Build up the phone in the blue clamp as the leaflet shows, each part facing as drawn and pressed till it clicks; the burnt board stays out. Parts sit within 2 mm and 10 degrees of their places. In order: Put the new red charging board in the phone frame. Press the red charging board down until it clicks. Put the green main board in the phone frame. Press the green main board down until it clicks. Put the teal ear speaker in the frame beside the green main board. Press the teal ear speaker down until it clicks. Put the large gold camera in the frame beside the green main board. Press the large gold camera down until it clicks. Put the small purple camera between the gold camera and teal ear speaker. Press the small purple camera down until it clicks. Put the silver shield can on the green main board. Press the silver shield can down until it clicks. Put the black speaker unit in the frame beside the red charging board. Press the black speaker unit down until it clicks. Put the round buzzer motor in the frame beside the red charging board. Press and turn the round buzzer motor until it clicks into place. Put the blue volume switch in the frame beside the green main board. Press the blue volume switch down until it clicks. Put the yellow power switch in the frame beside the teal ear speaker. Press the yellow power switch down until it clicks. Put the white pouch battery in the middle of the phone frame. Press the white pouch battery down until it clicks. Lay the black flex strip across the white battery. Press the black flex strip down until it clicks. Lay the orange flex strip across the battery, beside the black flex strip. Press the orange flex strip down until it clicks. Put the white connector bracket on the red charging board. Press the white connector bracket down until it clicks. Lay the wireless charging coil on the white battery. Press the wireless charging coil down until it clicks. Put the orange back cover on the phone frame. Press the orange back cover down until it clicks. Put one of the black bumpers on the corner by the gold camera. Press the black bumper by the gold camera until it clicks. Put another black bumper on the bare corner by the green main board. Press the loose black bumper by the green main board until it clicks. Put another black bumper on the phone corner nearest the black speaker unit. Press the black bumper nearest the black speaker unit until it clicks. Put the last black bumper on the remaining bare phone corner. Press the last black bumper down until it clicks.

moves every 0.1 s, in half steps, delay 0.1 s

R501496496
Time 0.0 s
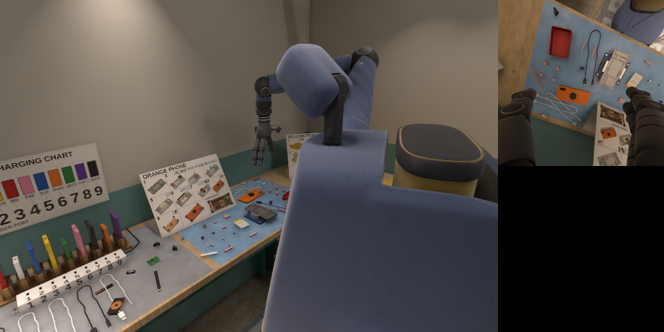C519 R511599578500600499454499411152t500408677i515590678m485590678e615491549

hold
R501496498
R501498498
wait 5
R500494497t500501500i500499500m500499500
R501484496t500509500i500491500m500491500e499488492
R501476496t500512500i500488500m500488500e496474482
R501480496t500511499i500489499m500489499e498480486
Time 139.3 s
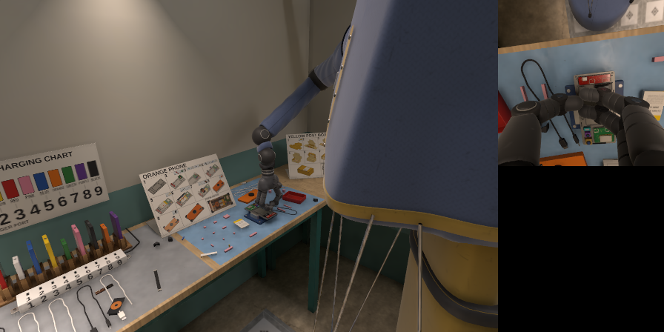C519 R514652539503600500411503454000t500492658i515506659m485506659e584506593

R507496498500542506500
R507496498500530503500
R503498497500516503500
hold
hold
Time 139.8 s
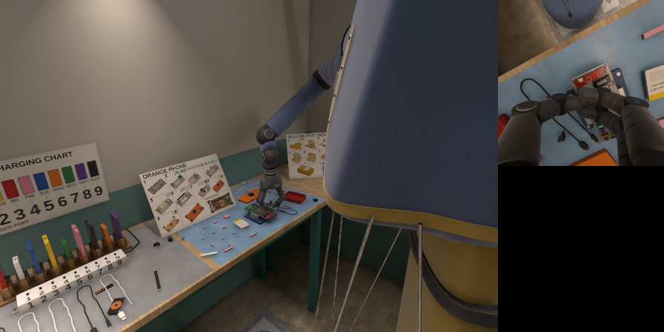C519 R515652539500600500403500476000t500492658i515506660m485506659e587505593

R501496496500500500500
hold
hold
R501498498
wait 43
Rt500499500i500500499m500501500
Rt500496500i500504500m500504500
Rt500491501i500509501m500509501
Rt500491501i500510501m500510501
hold
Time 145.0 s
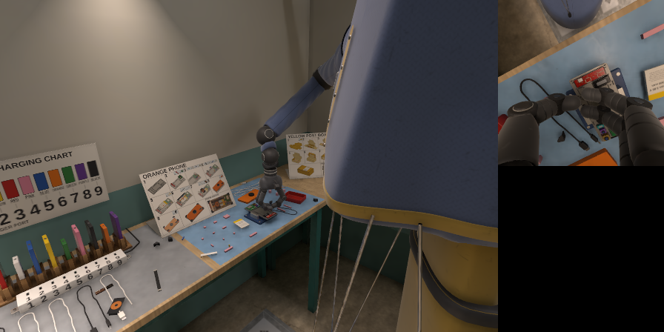C519 R515652539500600500403500476007t500484659i515513660m485514660e587505593

Rt500497500i500504500
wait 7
Rt500501500i500499500m500499500
hold
R501498498500508500500
R501498498500520500500
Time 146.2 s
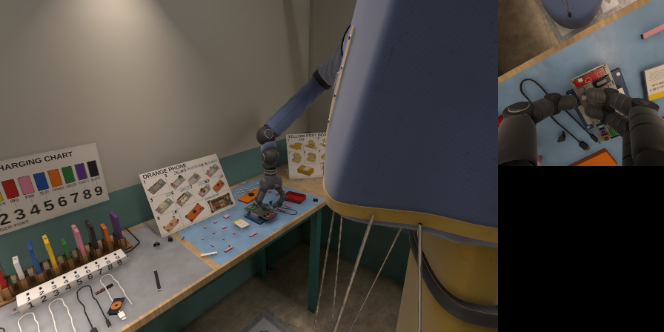C519 R515652539500600500403500478012t500482659i515516660m485517660e587505593

R503496500500536500500
R503496500500552500500
R503498500500566500500
R501498498500576500500e504498501
R500498500500580500500
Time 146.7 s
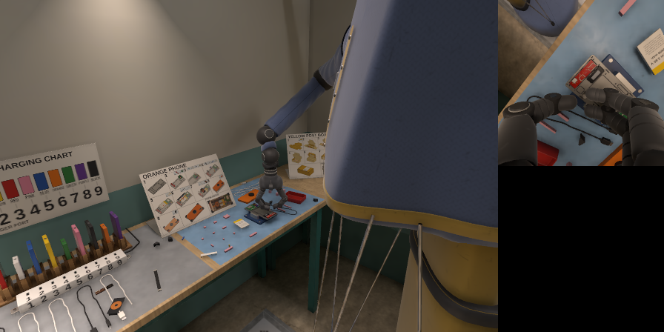C519 R515652539500600500404500526012t500482659i515516660m485517660e588506593

R500496500502580501500
R503496500500578500500
R503496500500572500500
R502498501500560500500e504496501
R503498500500546500500
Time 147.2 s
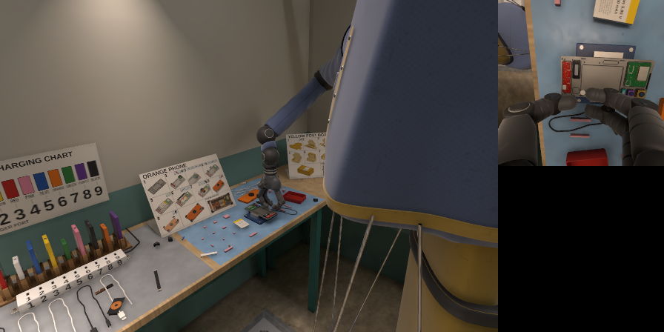C519 R515652540500600500440500580012t500482659i515516660m485517660e589506593

R501498498500530500500
hold
hold
R501496498502500501500
hold
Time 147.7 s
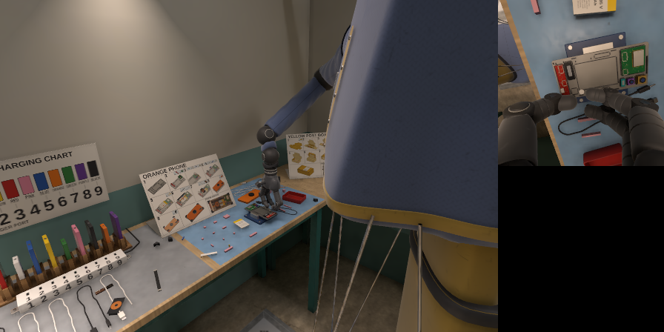C519 R515652540500600500451500587012t500482659i515516660m485517660e589506593

hold
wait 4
R500500497
R500504497
R500506497
R500508497
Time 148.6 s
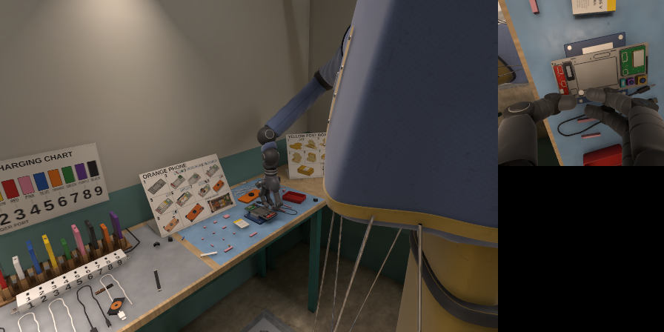C519 R515653540500600500451500587012t500482659i515516660m485517660e589506593

R500508497
R503508497
R503506497
hold
hold
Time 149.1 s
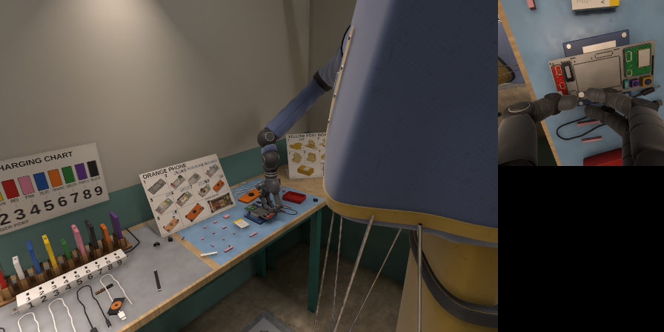C519 R515656540500600500451500587012t500483659i515516660m485517660e588507593

R500496497
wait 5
Rt500504500i500495500m500494500
hold
R500496497t500504500i500495500m500494500
Rt500504500i500495500m500494500
Rt500504500i500495500
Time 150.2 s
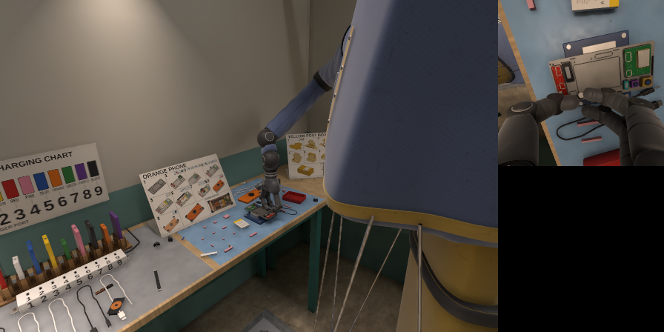C519 R515655540500600500451500587002t500486659i515512661m485511661e588507593

Rt500500499i500498499m500499499
Rt500500498i500498497
Rt500503498i500495497m500499499
Ri500496498
hold
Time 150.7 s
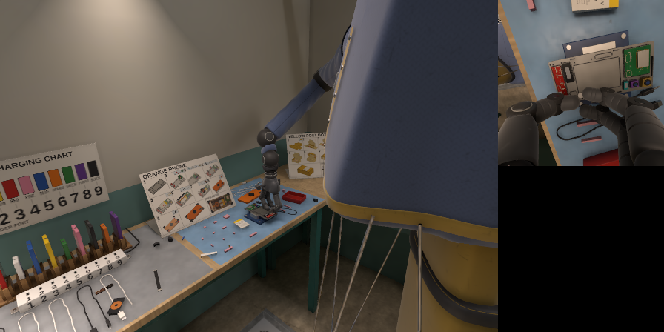C519 R515655540500600500451500587001t500486659i515511661m485508660e588507593

hold
Rm500499500
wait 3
R501496498500498500500
R501494498500490500500
R500492497500478500500
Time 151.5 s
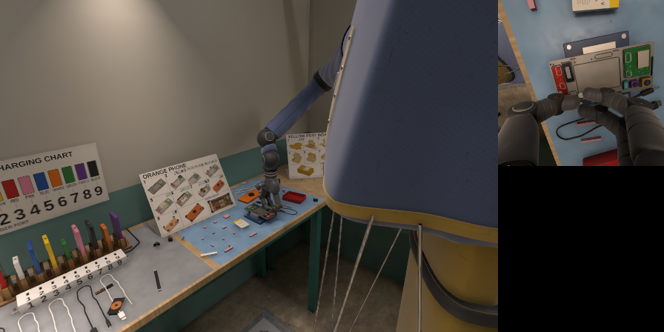C519 R515655540500600500449500586000t500487659i515512661m485506659e588507593

R501490496500462500500
R502490494500452500500
R504492493500448500500
R504494493501446498500e496494502
R504494493501446498500e494496500
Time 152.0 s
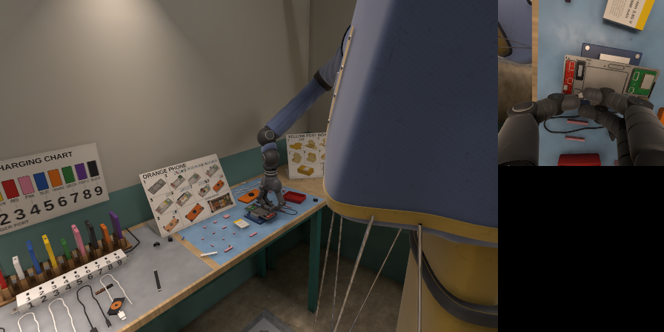C519 R515654539500600500418500558000t500487659i515512661m485506659e588506593

R502496491500448500500e497496500
R504498493500458500500
R501498496500470500500
R503498497500484500500
hold
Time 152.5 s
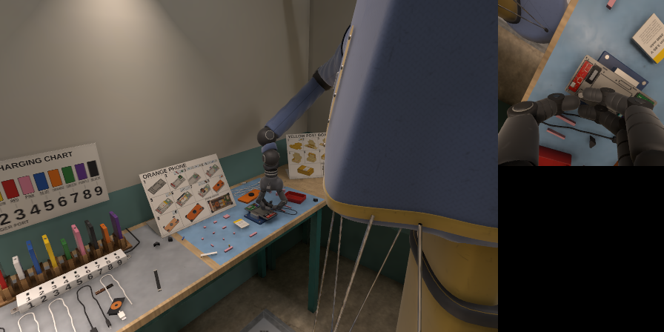C519 R515654538500600500404500528000t500487659i515512661m485506659e588506593

hold
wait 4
R501498496
R501502496
R500504497
R501504498
